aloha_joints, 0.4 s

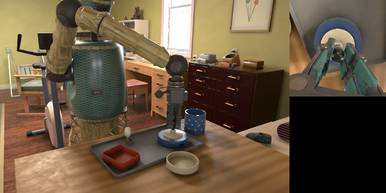R joints 129 -13 54 81 141 63 164, 666 316 91, 0 -2 -100, -99 11 0, 22. Torso joints 458. Camera 1493 42 443, -95 18 -27, 18 98 0
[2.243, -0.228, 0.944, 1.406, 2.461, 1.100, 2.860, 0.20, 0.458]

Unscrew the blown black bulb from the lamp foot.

[2.234, -0.226, 0.948, 1.406, 2.450, 1.099, 2.831, 0.14, 0.458]
